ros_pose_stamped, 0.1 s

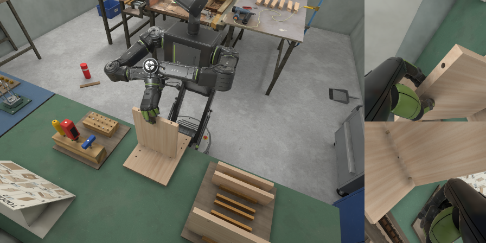R 398 -72 942, 13 -37 -92, 95 31 1, 0, tips 21 44 80, 18 47 124, 6 43 75, -10 40 66, -22 39 60. L 540 45 1088, 7 39 -92, -99 -4 -9, 12, tips 14 -33 124, 22 -60 125, 8 -60 125, -10 -43 56, -22 -42 51. Base. Camera 1028 366 1778, -60 -23 -77, -42 91 6
right_pose: {position: {x: 0.3983, y: -0.0720, z: 0.9422}, orientation: {x: 0.578, y: 0.792, z: -0.113, w: 0.162}}
right_gripper: {position: 0.0000}
right_thumb: {thumb_x: 0.0210, thumb_y: 0.0438, thumb_z: 0.0803}
right_index: {index_x: 0.0176, index_y: 0.0473, index_z: 0.1244}
right_middle: {middle_x: 0.0063, middle_y: 0.0435, middle_z: 0.0747}
right_ring: {ring_x: -0.0101, ring_y: 0.0400, ring_z: 0.0660}
right_little: {little_x: -0.0221, little_y: 0.0386, little_z: 0.0599}
left_pose: {position: {x: 0.5396, y: 0.0451, z: 1.0882}, orientation: {x: -0.713, y: 0.671, z: 0.111, w: 0.169}}
left_gripper: {position: 0.0124}
left_thumb: {thumb_x: 0.0143, thumb_y: -0.0326, thumb_z: 0.1241}
left_index: {index_x: 0.0223, index_y: -0.0596, index_z: 0.1249}
left_middle: {middle_x: 0.0077, middle_y: -0.0605, middle_z: 0.1247}
left_ring: {ring_x: -0.0101, ring_y: -0.0431, ring_z: 0.0559}
left_little: {little_x: -0.0219, little_y: -0.0415, little_z: 0.0513}
base: {forward: 0.0000, left: 0.0000, turn_left: 0.000}

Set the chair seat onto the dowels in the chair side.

right_pose: {position: {x: 0.3981, y: -0.0722, z: 0.9423}, orientation: {x: 0.577, y: 0.793, z: -0.113, w: 0.161}}
right_index: {index_x: 0.0176, index_y: 0.0474, index_z: 0.1246}
right_middle: {middle_x: 0.0063, middle_y: 0.0432, middle_z: 0.0745}
right_ring: {ring_x: -0.0100, ring_y: 0.0400, ring_z: 0.0664}
right_little: {little_x: -0.0223, little_y: 0.0387, little_z: 0.0597}
left_pose: {position: {x: 0.5386, y: 0.0453, z: 1.0851}, orientation: {x: -0.713, y: 0.671, z: 0.111, w: 0.169}}
left_gripper: {position: 0.0000}
left_thumb: {thumb_x: 0.0158, thumb_y: -0.0596, thumb_z: 0.1131}
left_index: {index_x: 0.0210, index_y: -0.0484, index_z: 0.1209}
left_middle: {middle_x: 0.0060, middle_y: -0.0475, middle_z: 0.1179}
left_ring: {ring_x: -0.0102, ring_y: -0.0434, ring_z: 0.0556}
left_little: {little_x: -0.0212, little_y: -0.0406, little_z: 0.0521}
base: {forward: 0.0001, left: 0.0001, turn_left: 0.000}
